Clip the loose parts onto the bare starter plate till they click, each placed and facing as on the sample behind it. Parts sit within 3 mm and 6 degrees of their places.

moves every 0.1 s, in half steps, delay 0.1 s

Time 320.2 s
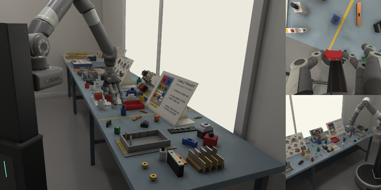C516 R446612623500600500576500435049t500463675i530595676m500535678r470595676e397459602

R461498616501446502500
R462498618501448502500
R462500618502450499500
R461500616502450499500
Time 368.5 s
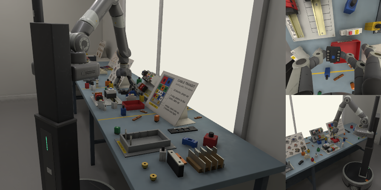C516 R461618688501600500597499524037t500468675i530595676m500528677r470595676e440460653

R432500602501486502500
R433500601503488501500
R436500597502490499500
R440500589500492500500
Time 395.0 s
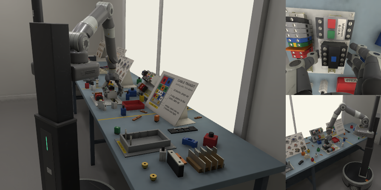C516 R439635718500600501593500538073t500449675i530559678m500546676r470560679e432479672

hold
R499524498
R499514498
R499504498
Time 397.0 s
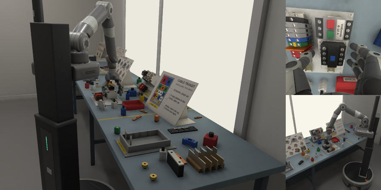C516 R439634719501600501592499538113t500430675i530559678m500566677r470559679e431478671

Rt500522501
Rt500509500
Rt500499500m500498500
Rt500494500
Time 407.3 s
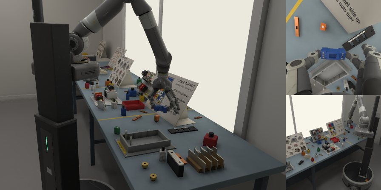C516 R521614596501600500595499469070t500451676i530595676m500544678r470600675e474458590

R434498598501480502500
R434498598501480502500
R432498599501480502500
R432500599500480500500e476490557
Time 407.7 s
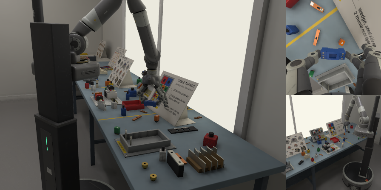C516 R508614616501600500598499482070t500451676i530595676m500544678r470600675e469454604

R434500598500480500500e475492559
R432498599501480502500
R432498599501480502500
R432500599501480502500
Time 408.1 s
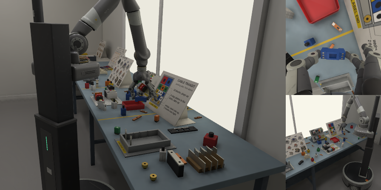C516 R491614641501600500600499499070t500451676i530595676m500544678r470600675e462452618

R432500599501480502500
R434498598500482500500
R432498599500482500500
R432500599503482501500
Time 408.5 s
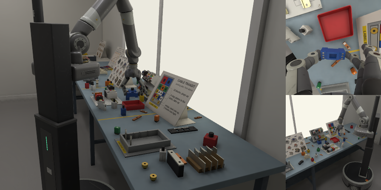C516 R478613660501600500599499512070t500451676i530595676m500544678r470600675e453453633

R434500598503484501500
R433498597500484500500
R432498599500484500500
R432498599501486502500
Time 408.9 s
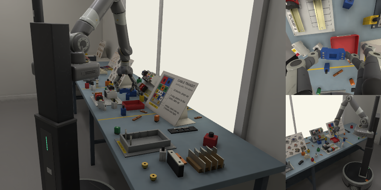C516 R463613682501600500597499525070t500451676i530595676m500544678r470600675e443455645

R434500598501486502500e467520544
R438498593502488499500e468520541
R440498587502490499500
R452498572
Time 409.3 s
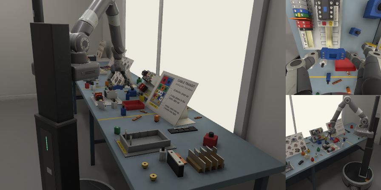C516 R449613704501600500594499534070t500451676i530595676m500544678r470600675e436460655

R468500549501496502500
R484500526
R494500509502498499500
hold
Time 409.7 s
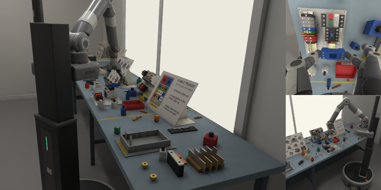C516 R442613713500600501593500537070t500451676i530595676m500544678r470600675e433462658

hold
hold
hold
hold
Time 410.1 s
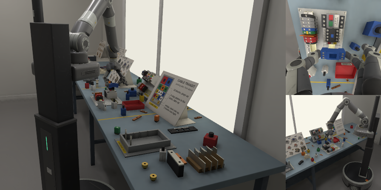C516 R442613713501600501593499537070t500451676i530595676m500544678r470600675e433462658

Ri500496501r500495502
Ri500495501r500499500
Ri500492502r500494502
Ri500492502r500493502
Ri500491502r500492503
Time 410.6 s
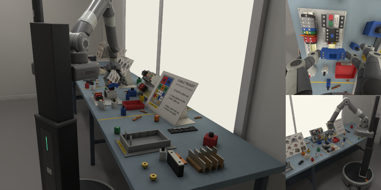C516 R442613713501600501593499537070t500451676i530587679m500544678r470593677e433462658

Ri500491501r500492502
Ri500492501r500492502
Ri500492501r500493501
hold
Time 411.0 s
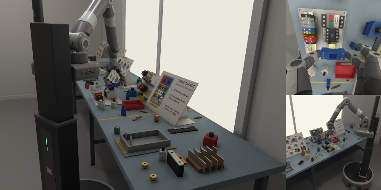C516 R442613713501600501593499537070t500451676i530578680m500544678r470584679e433462658

hold
Ri500493499r500494500
Rr500492501
Ri500494499r500492500
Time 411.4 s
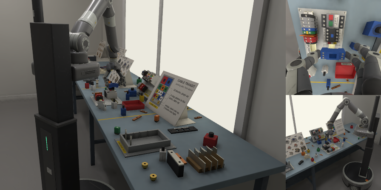C516 R442613713501600501593499537070t500451676i530570680m500544678r470578680e433462658

Ri500493499r500492500
Ri500493499r500493500
Ri500493499r500493499
Rr500493499
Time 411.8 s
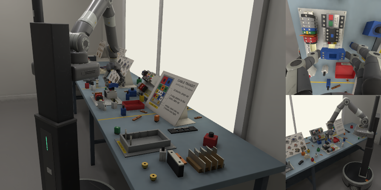C516 R442613713501600501593499537070t500451676i530561679m500544678r470569680e433462658

hold
hold
Rr500495499
Rr500496499
hold
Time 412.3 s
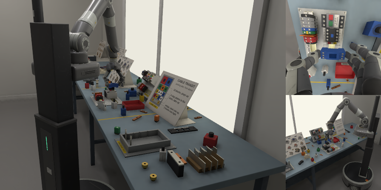C516 R442613713501600501593499537070t500451676i530559678m500544678r470560679e433462658

hold
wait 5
R495510496498500501500
R493524493
R495546496
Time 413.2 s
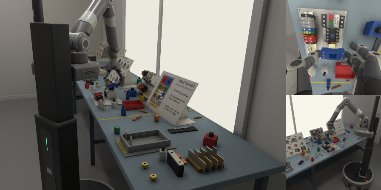C516 R441615712500600500593500537070t500451676i530559678m500544678r470559678e433463659

R499560498
R500566500500498500500
R500562500
R500550500
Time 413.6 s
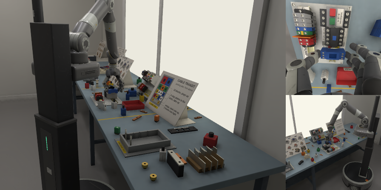C516 R441628712500600500592500538070t500451676i530559678m500544678r470559678e435473667

R500534500
R500516500
hold
hold
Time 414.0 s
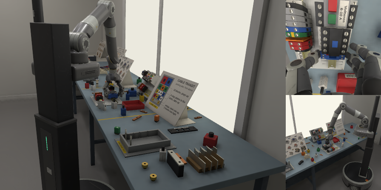C516 R441635712500600500592500538070t500451676i530559678m500544678r470559678e435477669

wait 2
R498506501
R498512501501500497500
R498514501
R498512501
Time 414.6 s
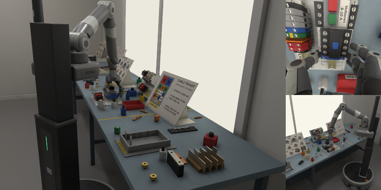C516 R441637713501600500592499538070t500451676i530559678m500544678r470559678e433478670

R501512502
R501512502
R500516500
R500522500
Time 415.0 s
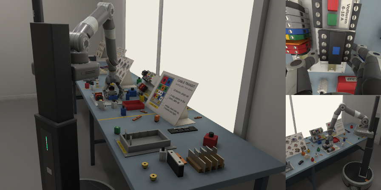C516 R441639713501600500592498538069t500451676i530559678m500544678r470559678e433480672

R500526500
R500530500
R499528498
R499524498
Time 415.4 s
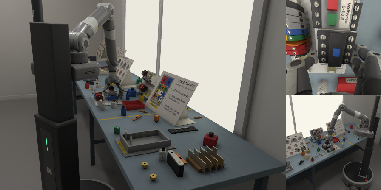C516 R441640713501600501593498538069t500451675i530559678m500544676r470559678e433481672

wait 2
R499512498
R499504498
R499496498
R499492498
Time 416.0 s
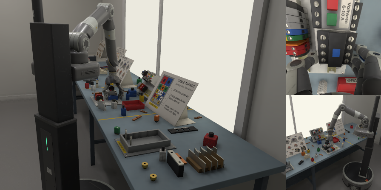C516 R441640713502600501593498538070t500451675i530559678m500544677r470559678e433480672

R499492498
R500492500
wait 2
R500494500
R500496500
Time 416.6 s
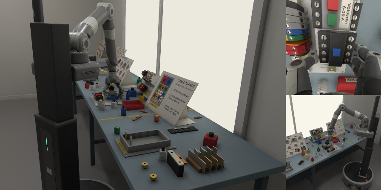C516 R441639713502600501593498538070t500451676i530559678m500544677r470559678e432480672

R500498500
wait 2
Rt500484500m500518500
Rt500475498m500522500
Rt500467496m500522500
Rt500489498m500510499
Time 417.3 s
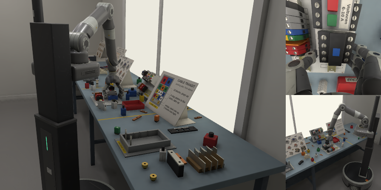C516 R441639713502600501592498538108t500431675i530559678m500562678r470559678e433480672

Rt500506501m500497500
Rt500520501m500493500
Rt500520501m500493500
Rt500508500m500496500
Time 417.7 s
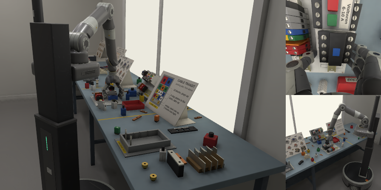C516 R441639713502600500592498538089t500445676i530559678m500558677r470559678e433480672

Rt500499500
Rt500496500
Rt500497500
Rt500498500
R500496500
R500484500
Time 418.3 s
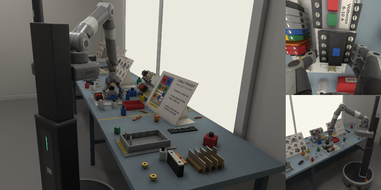C516 R441639713501600500592498538092t500442676i530559678m500557678r470559678e433480672

R500468500
R501452497
R501442497
R500450500e505464472
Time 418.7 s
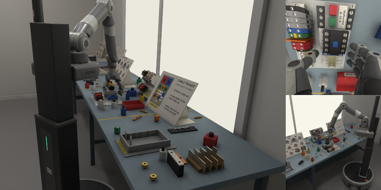C516 R441629713502600501592498538092t500442676i530559678m500557678r470559678e432472667

R500466500e506478481
R500484500e502490492
R500494500e501496497
hold
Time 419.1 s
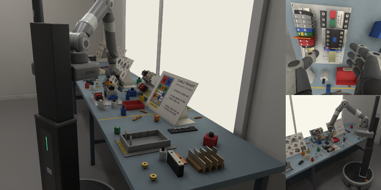C516 R441624713502600501592498538092t500442676i530559678m500557678r470559678e433469664

hold
hold
R513500484500506500500t500507500i500558485m500491500r500558485
R528500466500514500500t500511500i500566479m500487500r500566479
R547500444500526500500t500511500m500487500
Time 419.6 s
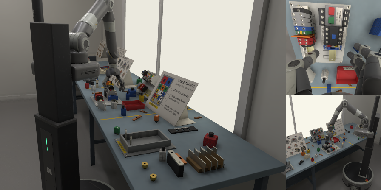C516 R444624709502600500594498533080t500446676i530605670m500550678r470605670e434468663

R559500426500538500500t500511500m500488500
R568500415500550500500t500510500m500489500
R572500410500558500500t500510500m500495500
R575500408499564498500t500504500i500501499m500496500
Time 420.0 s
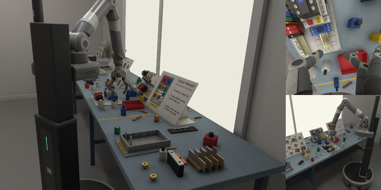C516 R458624691502600500600498497056t500458676i530624658m500538678r470624657e441464656

R575500408499570498500t500505500
R572500410499572498500t500507499i500499501m500488498r500499501
R570498411499572498500t500503500i500501499m500498500r500500499
R568500415498572497500t500508498i500499500m500489498r500499501
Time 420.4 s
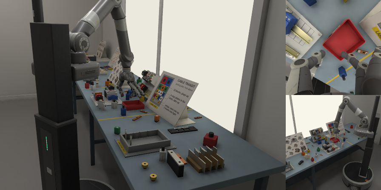C516 R475624671502600498583497444043t500464676i530623658m500531677r470624658e449462649

R567500418496574498500t500499500i500501499m500504501r500501499
R567500418497574499500i500503497r500504496
R568500415499572498500i500503497r500503497
R571500413497572499500i500504496e543506463
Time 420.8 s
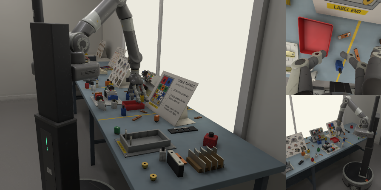C516 R490624652501600496539496408046t500464675i530621660m500534678r470623659e457462642

R571500413497572499500i500505496r500503497
R573500412497570499500i500503497
R573500409497570499500i500503497
R575500408497564499500
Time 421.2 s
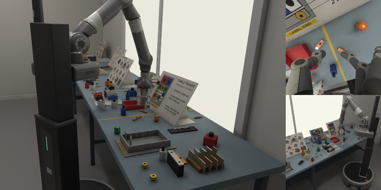C516 R508624629498600494478494403047t500464675i530624658m500534678r470622659e467465634

R575500408497556499500
R570502414499546498500
R559506426499536498500
R536518454500522500500e532524476
